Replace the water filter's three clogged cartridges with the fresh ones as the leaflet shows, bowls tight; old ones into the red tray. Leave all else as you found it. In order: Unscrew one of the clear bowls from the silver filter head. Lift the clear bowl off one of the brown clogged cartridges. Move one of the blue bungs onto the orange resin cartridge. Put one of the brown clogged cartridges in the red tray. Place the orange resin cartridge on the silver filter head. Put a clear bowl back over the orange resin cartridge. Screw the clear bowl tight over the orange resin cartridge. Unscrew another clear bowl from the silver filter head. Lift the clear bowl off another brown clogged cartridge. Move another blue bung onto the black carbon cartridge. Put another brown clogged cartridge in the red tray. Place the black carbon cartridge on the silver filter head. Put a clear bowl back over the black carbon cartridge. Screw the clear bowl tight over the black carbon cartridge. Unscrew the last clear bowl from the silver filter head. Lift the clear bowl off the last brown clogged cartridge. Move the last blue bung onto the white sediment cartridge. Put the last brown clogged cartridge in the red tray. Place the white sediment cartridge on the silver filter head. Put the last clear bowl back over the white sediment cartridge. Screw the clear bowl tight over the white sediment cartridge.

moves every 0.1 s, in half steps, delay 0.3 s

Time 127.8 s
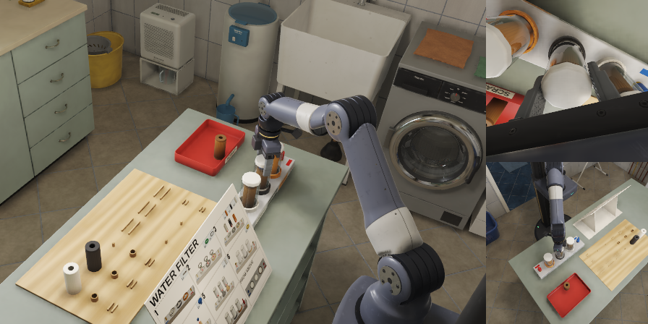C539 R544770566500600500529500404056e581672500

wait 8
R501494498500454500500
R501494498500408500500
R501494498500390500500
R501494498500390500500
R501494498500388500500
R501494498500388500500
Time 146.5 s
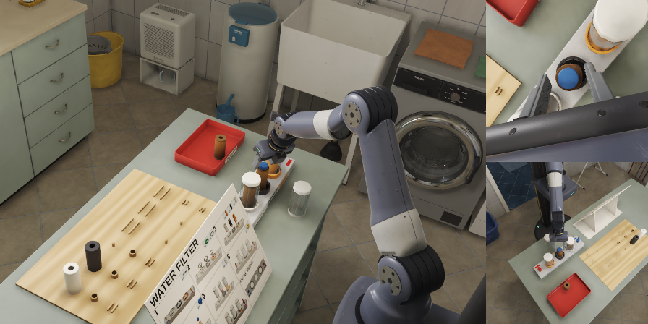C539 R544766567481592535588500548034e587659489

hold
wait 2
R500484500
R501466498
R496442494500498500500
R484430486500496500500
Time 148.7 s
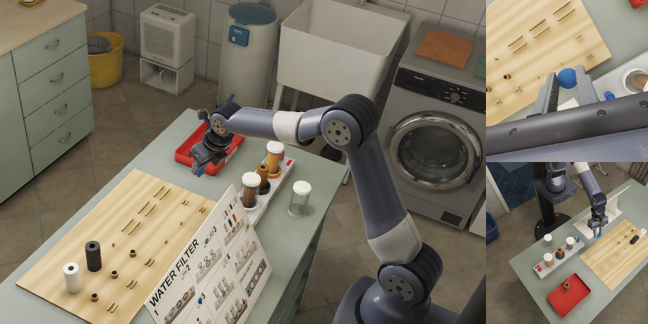C539 R490745526471593524563500578025e568655467

R416526435499482502500
R417530436501482503500
R419530436501482503500
R419530436501482503500
R421530437501482503500
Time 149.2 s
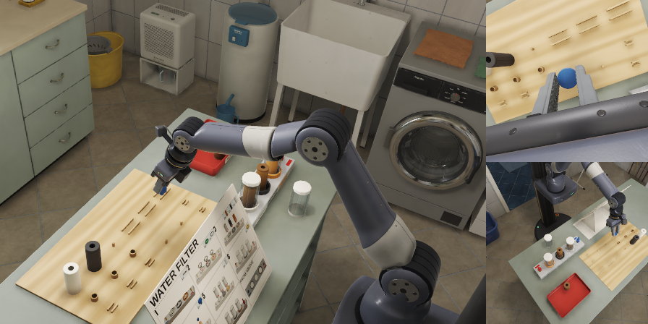C539 R467750508467593518549500587025e555665463

R421530437501482503500
R420528439501482503500
R427526444501484503500
R437524451501486503500
R455516464500490504500
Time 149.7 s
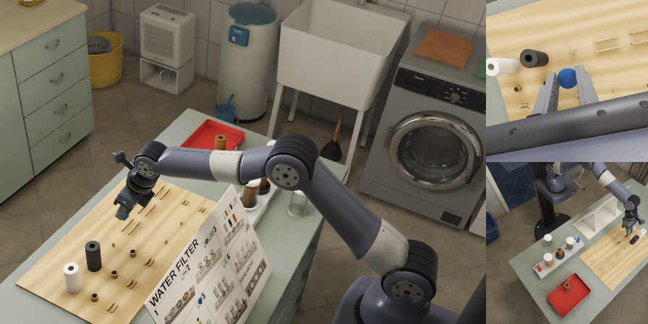C539 R444759491464592513534500594025e541681458

R470510475499494502500
R486504487499496502500
hold
hold
hold
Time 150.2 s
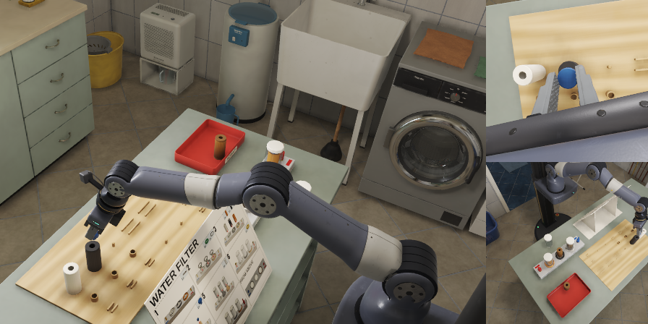C539 R430764481461592510524500597025e534693455

hold
hold
R503496503
hold
R503498503
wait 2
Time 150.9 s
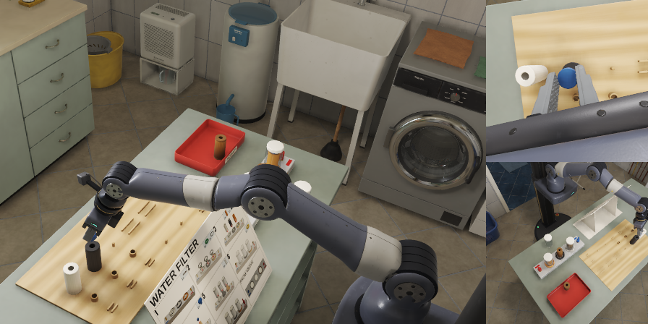C539 R430764481461591510524500597025e534693455

hold
R502506501
R502516501
R503524503
R503526503
R501522503
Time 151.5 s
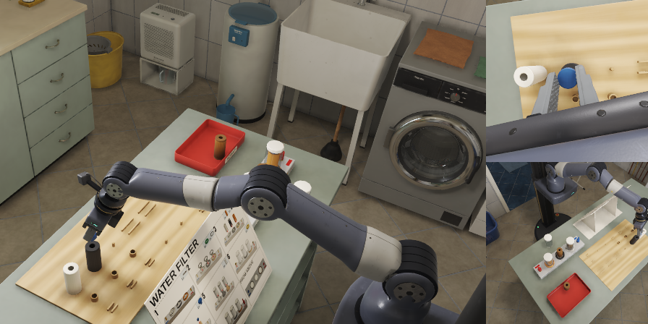C539 R430766481461592509524500597025e533694455

R502516501
hold
hold
hold
R503506499
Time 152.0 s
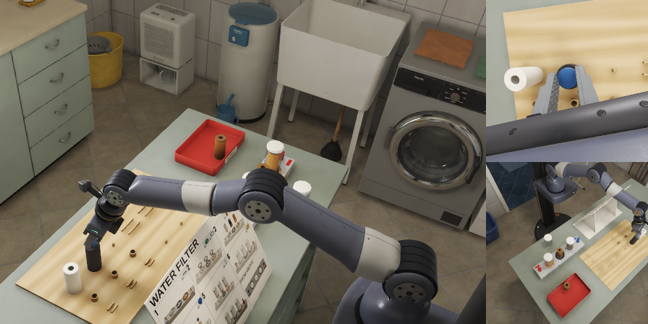C539 R430771482461592509524500597025e533697456

R503514499
hold
R502502501500500500521
hold
R504498502
hold
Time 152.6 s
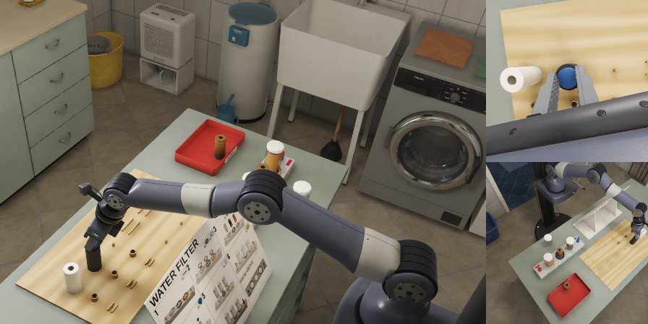C539 R430774481461592510524500597026e532698456

hold
hold
R503482499
R504466502500500500512
R510446507500502500500
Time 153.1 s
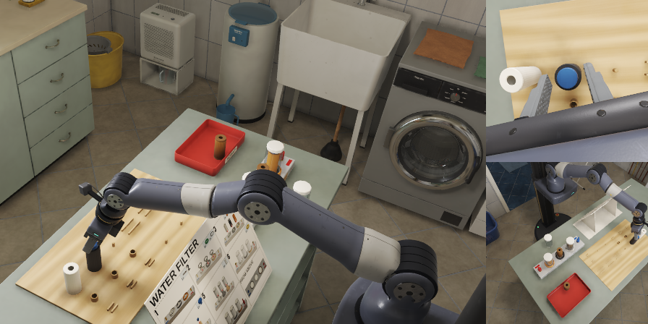C539 R430774482461592510524500597046e532698456

R523434517500504500500
R546434534500510500500
R570448550500514500500
R583458560501516498500
R585464563501518498500
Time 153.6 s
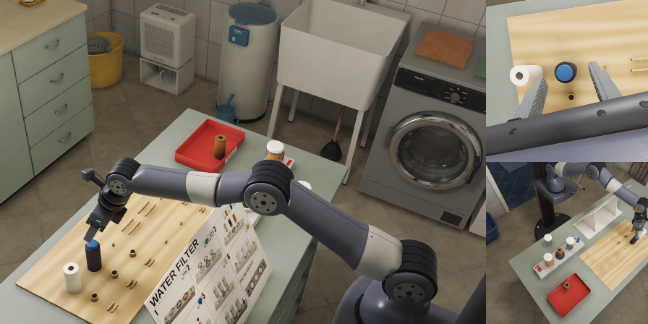C539 R435760485461592511528500596058e537687457

R585468563501518498500
R585468563501518498500
R584468561498518499500
R585468563500518500500
R585472563501516498500
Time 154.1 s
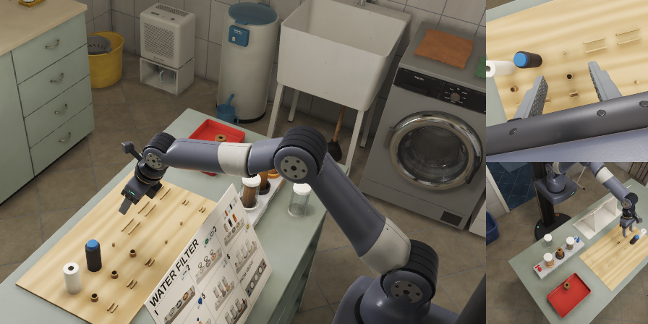C539 R457751502464592518543499590058e551667461

R587474564501518498500
R587480564500518500500
R589484565502518501500
R589492565502518501500
R587496564502518501500
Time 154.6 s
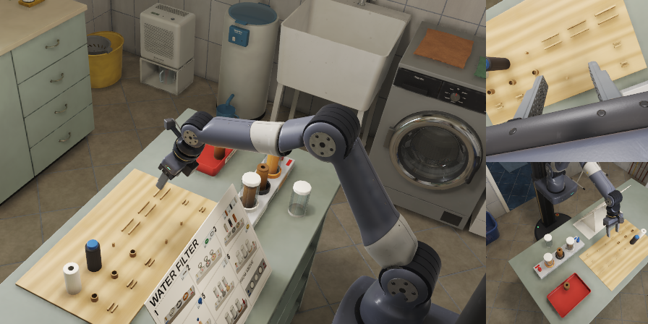C539 R480744519468592523557499582058e566656466

R587498564502518501500
R589498565502520501500
R589498565502520501500
R589502565502518501500
R587506564504518502500
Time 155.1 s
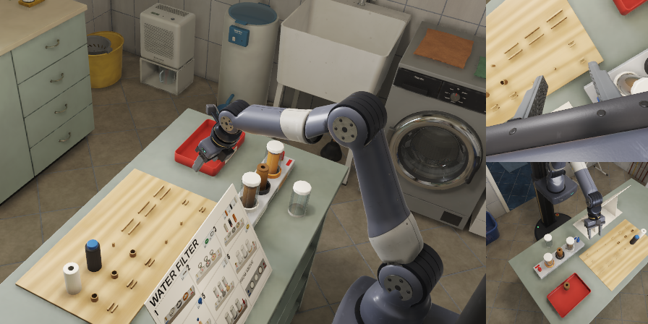C539 R504743537471591530570499571058e577651470

R589510565504518502500
R588514562504518502500
R586520562503518503500
R583528560503516503500
R575540557502516501500
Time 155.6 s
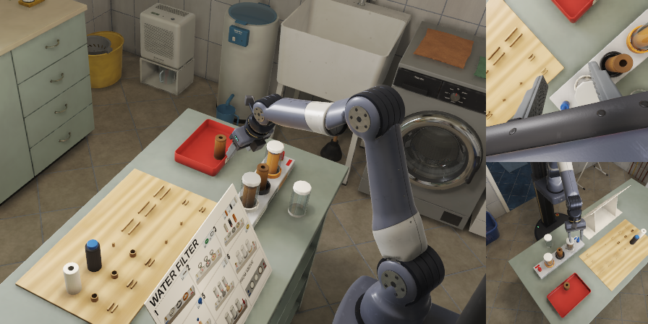C539 R530746557475589537582499557058e586650475

R553554538502512501500
R528566520
R511556505
R504538500
R501520498
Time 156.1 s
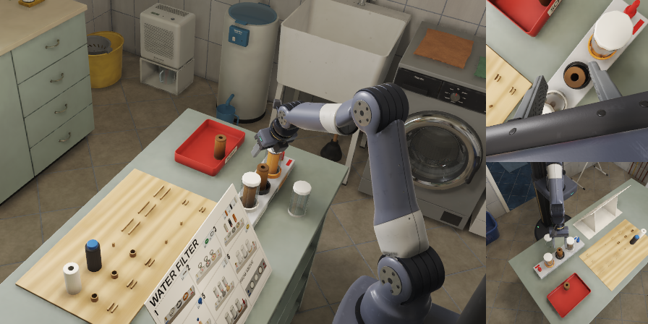C539 R544758567477589540588500548058e589654485

hold
hold
hold
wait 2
R500498496
hold
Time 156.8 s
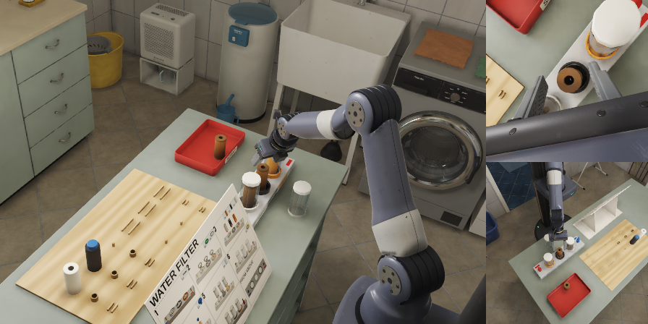C539 R544763568478589541588500548058e588657487

hold
hold
R501510498
R501524498
R501538498
R501544498
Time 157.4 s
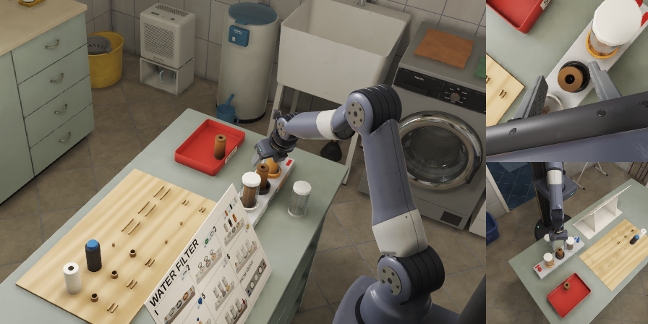C539 R544764567478589541588500548058e587657487

R501538498
R501528498
R501514498
hold
hold
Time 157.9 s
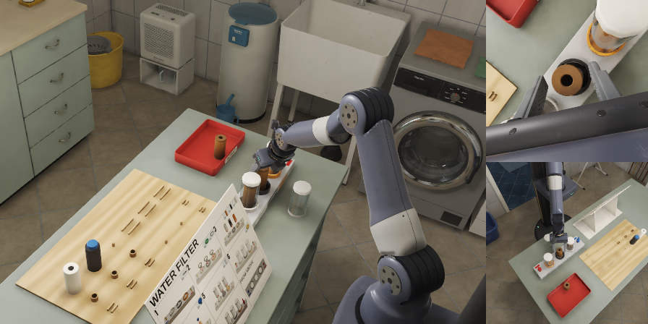C539 R544774567478589540588500548058e585662492

R503498499500502500460
R503498499500502500460
R500498500500500500460
R500498500500500500460
R501500498500500500490
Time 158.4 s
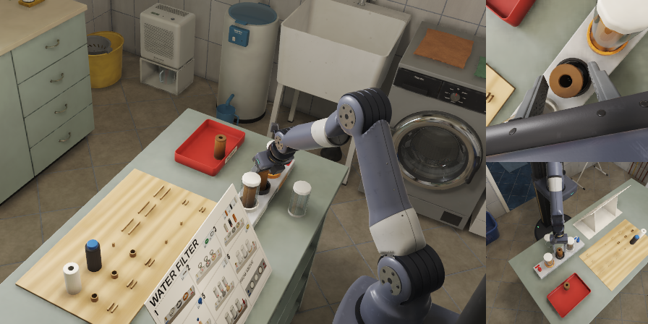C539 R544775567478589541588500548048e585662492

R501500498502500501490
R501500498500500500490
hold
hold
hold
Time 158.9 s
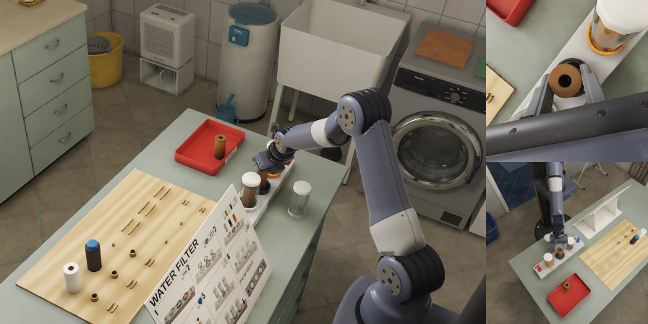C539 R544775567478589541588500548037e585662492

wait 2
R503484499
R500466500
R496440505
R484428510502498501500
R458446529502496501500
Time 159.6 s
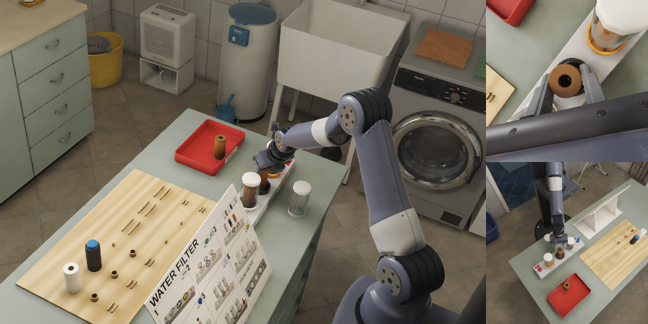C539 R544772567478589540588500548037e586660491

R429478549500494500500
R414502562500492500500
R413514561500492500500
R415520560502494501500
R413520559502494501500
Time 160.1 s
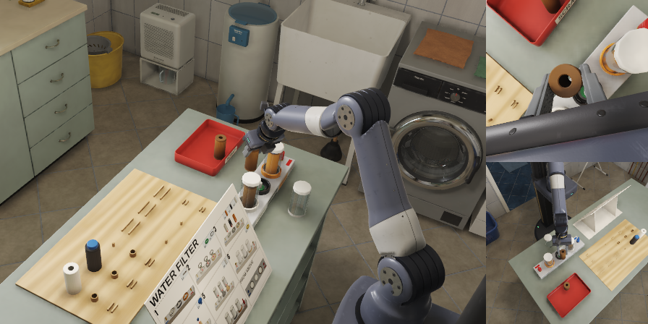C539 R530762577477589540586500552037e581665493

R421518556501494503500
R432514548501494503500
R451510535502496501500
R467504524502496501500
R483500512
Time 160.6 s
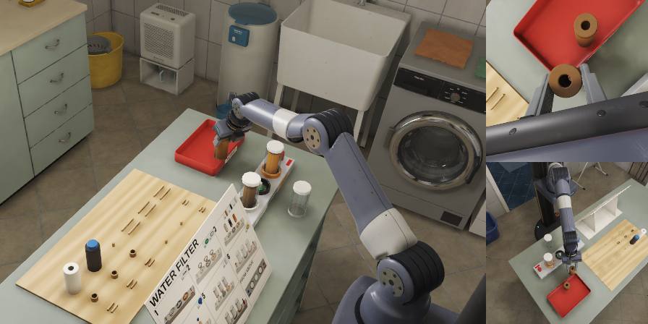C539 R506767593474589538582500557037e569690504

hold
hold
hold
hold
R501510498
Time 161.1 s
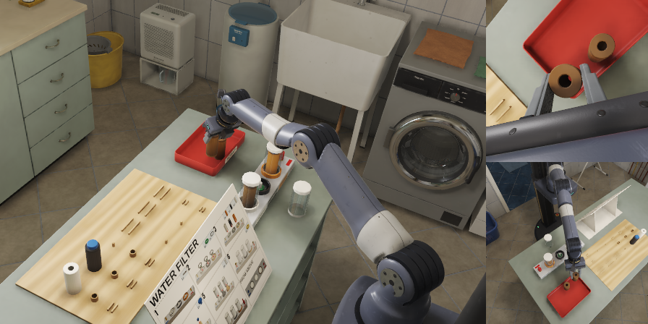C539 R503768596473589538582500558037e566698506

R499524497
R499538497
R502548496
R502546496
R501538498
R501528498
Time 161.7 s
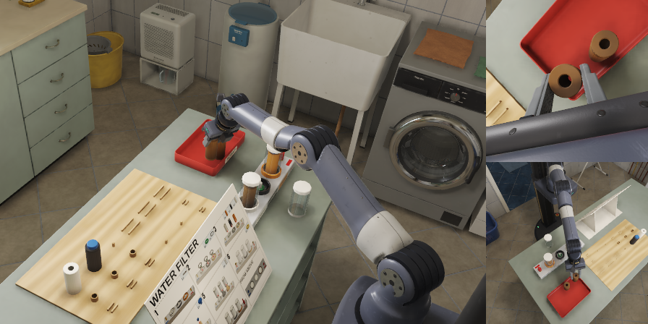C539 R503775596473589538582500558037e566702506

R503518499
R503510497
R501502498500500500519
hold
hold
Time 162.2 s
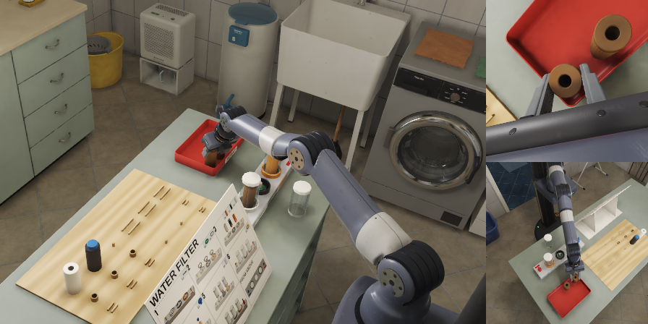C539 R503783596473589538582500558037e565706507

hold
hold
hold
R503482499
R501462498500500500504
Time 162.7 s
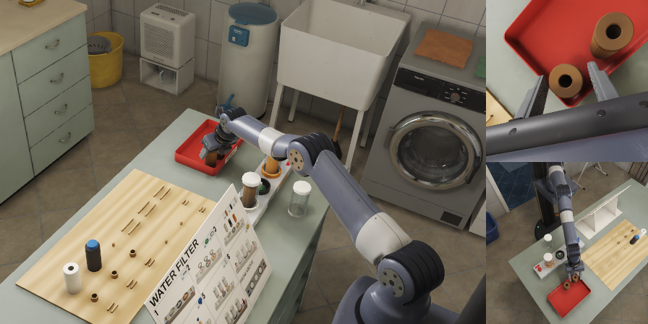C539 R503784596473589538582500558056e565706507

R500438496
R496424489500498500500
R477428463500494500500
R458442432498488499500
R446468411499484497500
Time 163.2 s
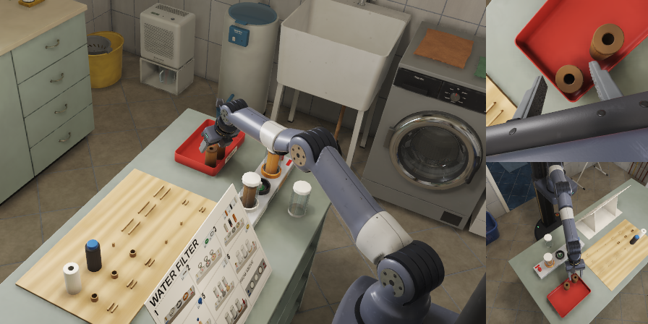C539 R502772595473589538581500558060e566699506

R442490405499484497500
R440502404498484499500
R440502404498484499500
R440502404498482499500
R440502404498482499500
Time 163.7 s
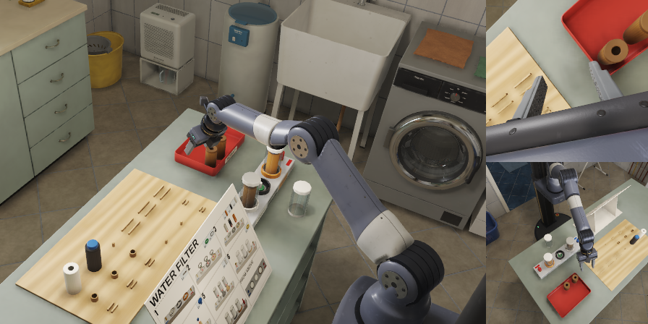C539 R488765573470589533573499569060e560686494

R441502403498482499500
R441500403499484502500
R440502404499484502500
R439504404500482500500
R440502404500482500500
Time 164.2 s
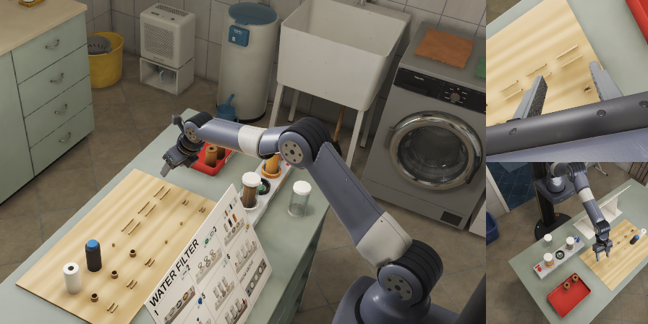C539 R472766547465590527561500579060e554681483

R440502404499482502500
R441502407499482502500
R442502405500482500500
R442502405499484502500
R440502404499484502500
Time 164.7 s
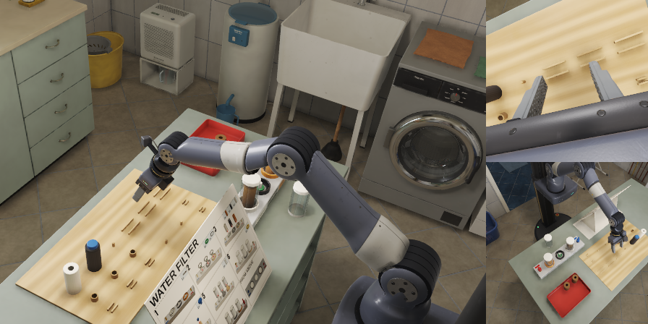C539 R454767521461590521547500588060e546681472

R440500404501482503500
R441502407501482503500
R447500414501484503500
R455502426501488503500
R466500445499490502500
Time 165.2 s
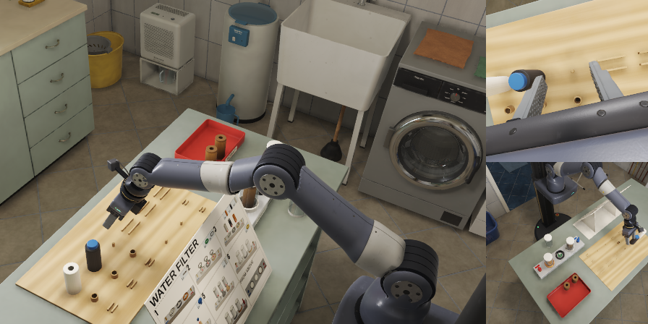C539 R438768495457589515532500595060e538687461

R478500461499492502500
R489496482
R499498493
hold
hold
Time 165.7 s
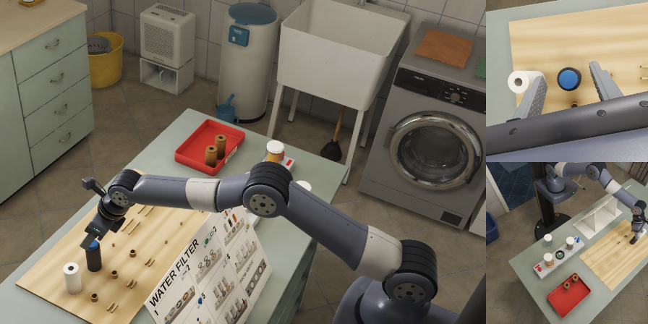C539 R429769481455588511524500597060e534692455

hold
hold
R503498503
R505498504
hold
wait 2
